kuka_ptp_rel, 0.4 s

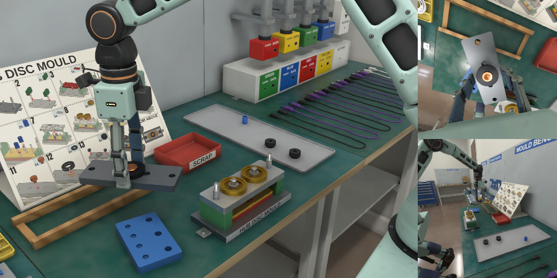R joints -11 33 12 85 -8 64 -4, 545 179 126, -2 -1 -100, 48 -88 0, 70. Torso joints 280. Base. Camera -21 633 561, 56 -69 -46, -77 -63 0

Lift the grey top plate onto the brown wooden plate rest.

PTP_REL {A1 -8.57, A2 15.24, A3 -5.35, A4 -21.64, A5 2.17, A6 5.44, A7 24.59}
GRIP(59.7)
